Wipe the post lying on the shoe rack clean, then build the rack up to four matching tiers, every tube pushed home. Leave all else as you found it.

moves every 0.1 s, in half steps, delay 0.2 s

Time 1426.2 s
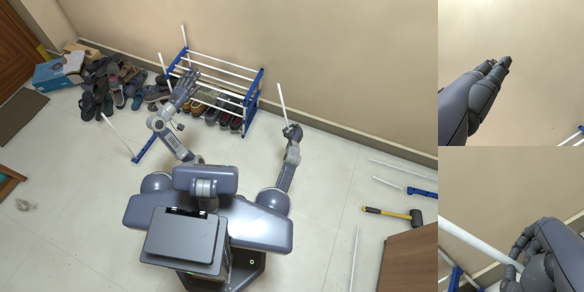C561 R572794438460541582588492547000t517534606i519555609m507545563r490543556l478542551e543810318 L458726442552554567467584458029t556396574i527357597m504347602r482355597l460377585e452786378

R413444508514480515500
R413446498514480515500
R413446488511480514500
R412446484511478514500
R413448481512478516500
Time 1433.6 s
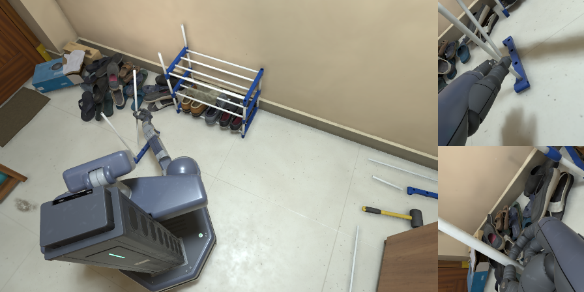C561 R352812483412494546540543581000t517534606i519554608m507545563r490543556l478542551e423800369 L319858401502600504463504407029t556396574i527357597m504347602r482355597l460377585e353811317

hold
R505506496t502515493i505479481
R507516492
R510530490
R512538489
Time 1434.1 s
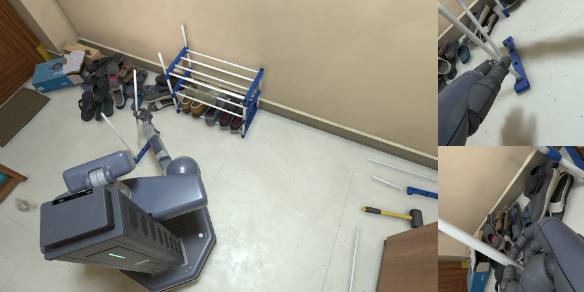C561 R353812483412494546540543581000t517534606i519554608m507545563r490543556l478542551e423800369 L319858401502600504463504407029t556396574i527357597m504347602r482355597l460377585e353811317

R512540489
R510536490
R508528491
R504518495
R500510497
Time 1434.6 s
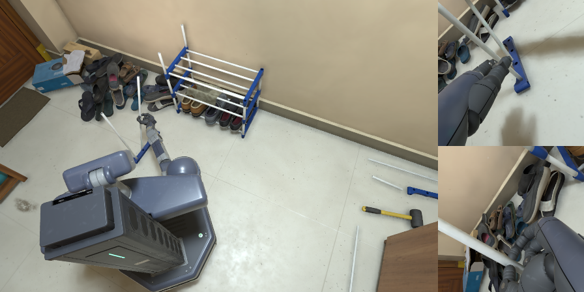C561 R355822480412494546540543581001t517534607i519554608m507545563r490543556l478542551e421801366 L319858401502600504463504407029t556396574i527357597m504347602r482355597l460377585e353811317

hold
hold
hold
R501500502
R500502503
R500504503
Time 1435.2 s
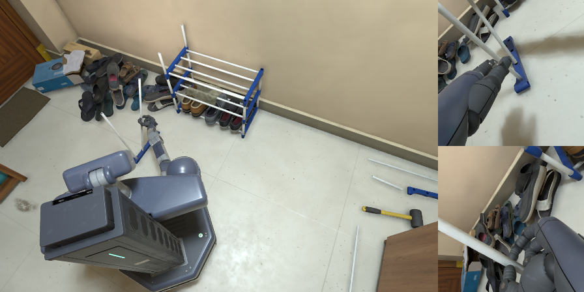C561 R356825480412494546540543581001t517534607i519554608m507545563r490543556l478542551e420800366 L319858401502600504463504407029t556396574i527357597m504347602r482355597l460377585e353811317

R501504502
R500504500
R500502500
R501500502
R505498504
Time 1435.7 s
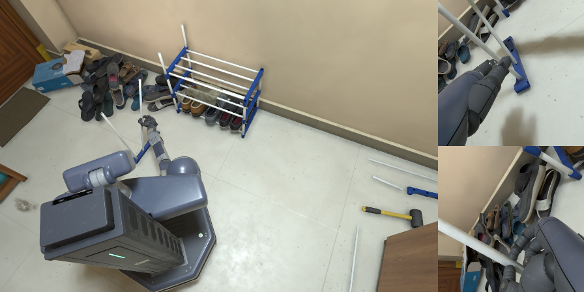C561 R355827480412494546540543581001t517534607i519554608m507545563r490543556l478542551e420799367 L319858401502600504463504407029t556396574i527357597m504347602r482355597l460377585e353811317

R504498505
R500498500502500499500
R485488476512500493500
R467478447523500487500e453492445
R459478433530500483500e448488434
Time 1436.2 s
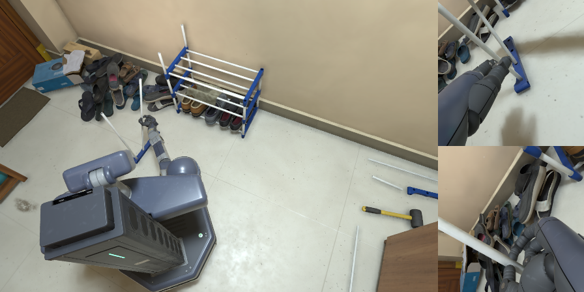C561 R356827481412494546540541582001t517534607i519554608m507545563r490543556l478542551e420799367 L319858401502600504463504407029t556396574i527357597m504347602r482355597l460377585e353811317

R457482430530500480500e454486439
R457486430528500481500
R459490433526500485500
R472494456517500490500
R487496482508500497500
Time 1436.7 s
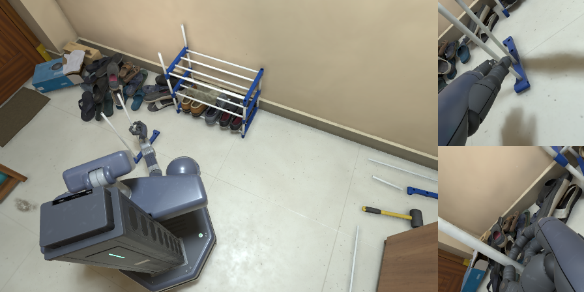C561 R344822462411497545544511589001t517534607i519554608m507545563r490543556l478542551e408797351 L319858401502600504463504407029t556396574i527357597m504347602r482355597l460377585e353811317

R498498497503500500500
hold
R502500499
R500502497
hold
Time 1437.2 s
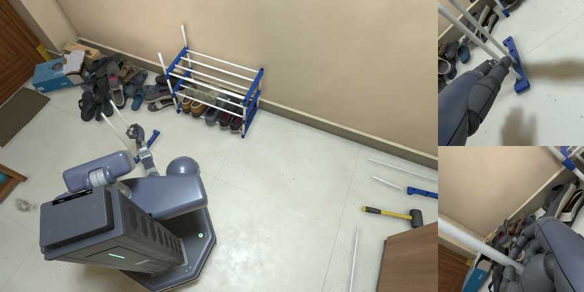C561 R341822458411497545545505589001t517534607i519554608m507545563r490543556l478542551e406795348 L319858401502600504463504407029t556396574i527357597m504347602r482355597l460377585e353811317

hold
hold
Rt501508496i502488491 L501482502504500499500
Rt500501500i500499500 L502462503510498500500
Rt500498500i500501500 L502438506518494497500
Rt500497500i499502500 L502418509524494495500
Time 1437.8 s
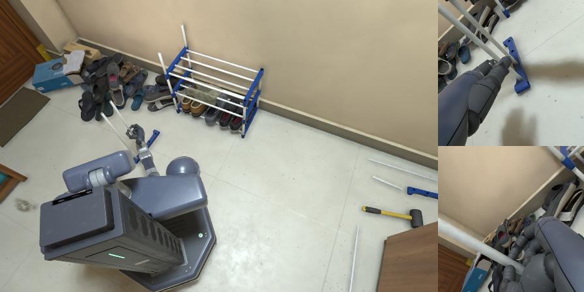C561 R341822458411497545545505589001t517534607i519554608m507545563r490543556l478542551e406796348 L319856401502600505463505407029t556396574i527357597m504347602r482355597l460377585e353811317

Rt500496499i500503499 L502404509526494495500
Rt500492501i499510499m500499503r500499502l500499501 L501398512529492495500
R504498499t499488500i498516499m500500506r500496504l501497503 L502398513531492494500
R508498497t500493499i498512499m500498507r500499505l500499504 L504398512530492493500
R520500490t500498499i499506500m500500506r500499503l500499503 L504398512530492493500
